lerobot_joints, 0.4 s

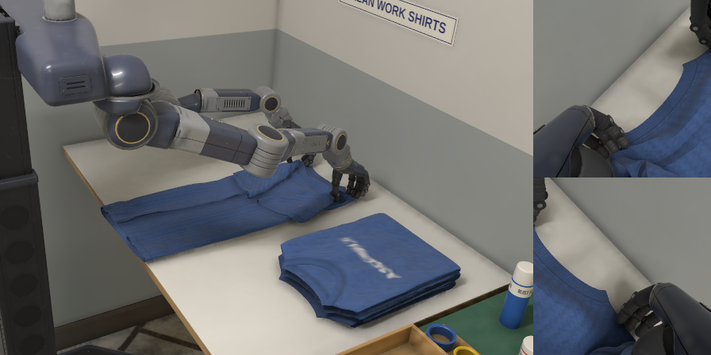R joints 8 71 -83 24 71 -38 8, 742 -125 818, 0 0 -100, 98 21 0, 43, tips 15 17 123, 21 75 125, 4 75 125, -12 73 122, -28 75 109. L joints -8 60 -4 25 5 -48 -4, 736 87 818, 0 0 -100, -98 21 0, 34, tips 15 -24 123, 21 -72 125, 4 -74 125, -12 -73 122, -27 -76 109. Torso joints 579. Base. Camera -320 -1288 1692, 50 73 -47, 84 -53 7
{"right_j1.pos": 7.7, "right_j2.pos": 70.9, "right_j3.pos": -83.2, "right_j4.pos": 24.2, "right_j5.pos": 70.7, "right_j6.pos": -38.5, "right_j7.pos": 8.2, "right_grip.pos": 44, "right_thumb_x.pos": 15.1, "right_thumb_y.pos": 17.2, "right_thumb_z.pos": 123.5, "right_index_x.pos": 21.0, "right_index_y.pos": 75.3, "right_index_z.pos": 125.2, "right_middle_x.pos": 4.0, "right_middle_y.pos": 74.6, "right_middle_z.pos": 125.1, "right_ring_x.pos": -12.5, "right_ring_y.pos": 73.1, "right_ring_z.pos": 121.5, "right_little_x.pos": -28.0, "right_little_y.pos": 74.8, "right_little_z.pos": 109.4, "left_j1.pos": -7.9, "left_j2.pos": 60.0, "left_j3.pos": -3.6, "left_j4.pos": 25.4, "left_j5.pos": 5.3, "left_j6.pos": -48.0, "left_j7.pos": -3.5, "left_grip.pos": 36, "left_thumb_x.pos": 15.4, "left_thumb_y.pos": -23.8, "left_thumb_z.pos": 123.3, "left_index_x.pos": 21.0, "left_index_y.pos": -71.9, "left_index_z.pos": 124.9, "left_middle_x.pos": 4.0, "left_middle_y.pos": -74.1, "left_middle_z.pos": 124.8, "left_ring_x.pos": -12.4, "left_ring_y.pos": -73.3, "left_ring_z.pos": 121.8, "left_little_x.pos": -27.2, "left_little_y.pos": -75.7, "left_little_z.pos": 109.2, "t1.pos": 578.7, "forward.pos": 0.0, "left.pos": 0.0, "turn_left.pos": 0.0}

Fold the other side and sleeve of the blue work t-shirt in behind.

{"right_j1.pos": 5.4, "right_j2.pos": 71.2, "right_j3.pos": -81.6, "right_j4.pos": 19.9, "right_j5.pos": 72.5, "right_j6.pos": -38.0, "right_j7.pos": 4.7, "right_grip.pos": 19, "right_thumb_x.pos": 15.4, "right_thumb_y.pos": 33.1, "right_thumb_z.pos": 122.6, "right_index_x.pos": 21.0, "right_index_y.pos": 65.3, "right_index_z.pos": 124.2, "right_middle_x.pos": 4.0, "right_middle_y.pos": 66.9, "right_middle_z.pos": 124.3, "right_ring_x.pos": -12.4, "right_ring_y.pos": 65.6, "right_ring_z.pos": 121.5, "right_little_x.pos": -27.9, "right_little_y.pos": 67.5, "right_little_z.pos": 109.4, "left_j1.pos": -7.9, "left_j2.pos": 62.4, "left_j3.pos": -3.5, "left_j4.pos": 21.0, "left_j5.pos": 5.6, "left_j6.pos": -46.0, "left_j7.pos": -4.1, "left_grip.pos": 5, "left_thumb_x.pos": 16.5, "left_thumb_y.pos": -39.3, "left_thumb_z.pos": 120.6, "left_index_x.pos": 20.2, "left_index_y.pos": -61.5, "left_index_z.pos": 123.3, "left_middle_x.pos": 4.0, "left_middle_y.pos": -64.1, "left_middle_z.pos": 122.8, "left_ring_x.pos": -12.4, "left_ring_y.pos": -63.9, "left_ring_z.pos": 121.8, "left_little_x.pos": -27.4, "left_little_y.pos": -65.3, "left_little_z.pos": 109.2, "t1.pos": 578.7, "forward.pos": 0.0, "left.pos": 0.0, "turn_left.pos": 0.0}
